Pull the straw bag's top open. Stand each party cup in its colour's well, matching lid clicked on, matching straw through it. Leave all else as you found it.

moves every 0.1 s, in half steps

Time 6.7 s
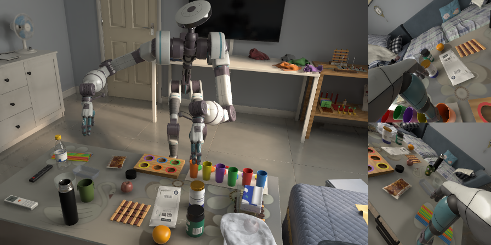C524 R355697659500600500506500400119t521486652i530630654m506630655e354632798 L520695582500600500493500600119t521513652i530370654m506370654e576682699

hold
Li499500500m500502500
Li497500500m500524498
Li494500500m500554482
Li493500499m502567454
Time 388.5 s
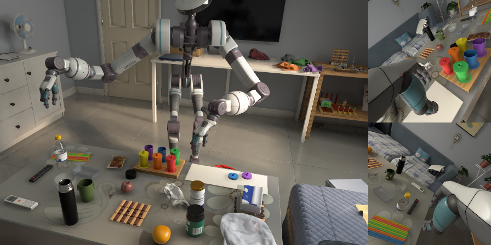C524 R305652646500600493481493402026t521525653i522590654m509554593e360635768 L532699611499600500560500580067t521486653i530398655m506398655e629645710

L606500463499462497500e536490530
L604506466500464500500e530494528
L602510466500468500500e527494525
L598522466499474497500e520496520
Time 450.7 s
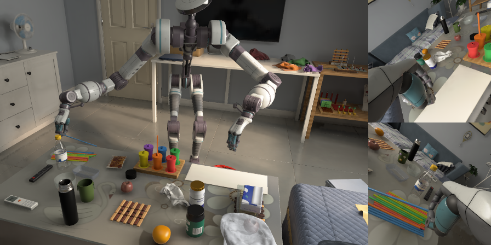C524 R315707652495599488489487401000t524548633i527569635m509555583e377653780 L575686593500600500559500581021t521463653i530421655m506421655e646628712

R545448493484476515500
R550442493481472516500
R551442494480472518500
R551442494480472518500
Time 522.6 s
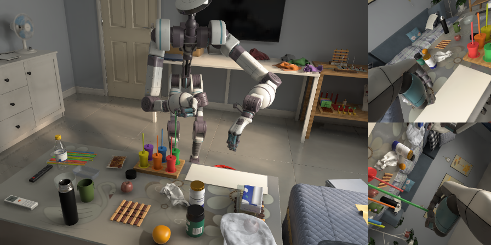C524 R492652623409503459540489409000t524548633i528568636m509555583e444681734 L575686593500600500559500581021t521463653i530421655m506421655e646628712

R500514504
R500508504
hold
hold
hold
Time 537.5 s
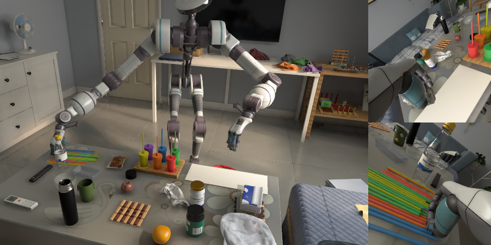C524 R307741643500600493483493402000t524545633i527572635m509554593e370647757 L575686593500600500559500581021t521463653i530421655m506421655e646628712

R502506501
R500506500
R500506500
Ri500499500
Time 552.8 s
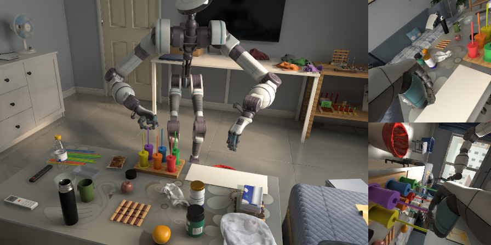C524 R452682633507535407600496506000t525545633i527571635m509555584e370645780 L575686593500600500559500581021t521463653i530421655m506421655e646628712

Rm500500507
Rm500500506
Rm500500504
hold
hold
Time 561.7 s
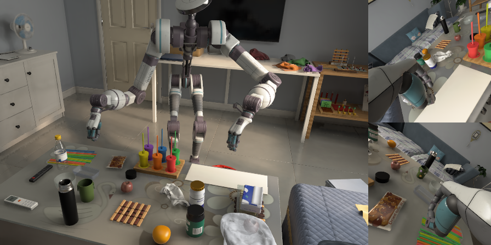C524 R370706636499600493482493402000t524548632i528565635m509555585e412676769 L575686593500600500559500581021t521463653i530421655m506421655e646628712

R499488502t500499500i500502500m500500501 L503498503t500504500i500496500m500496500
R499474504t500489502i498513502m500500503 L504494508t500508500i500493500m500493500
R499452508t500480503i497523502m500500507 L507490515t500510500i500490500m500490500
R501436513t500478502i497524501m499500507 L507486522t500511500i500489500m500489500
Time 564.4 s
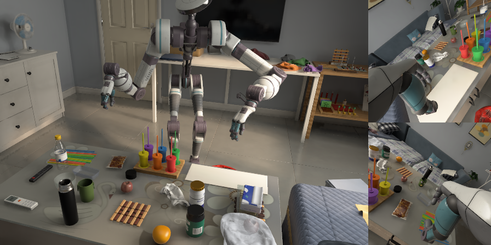C524 R387662664499600493482493402031t524523635i524594637m508554593e409673784 L581676608500600500559500581060t521482653i530402655m506402655e658622724

done
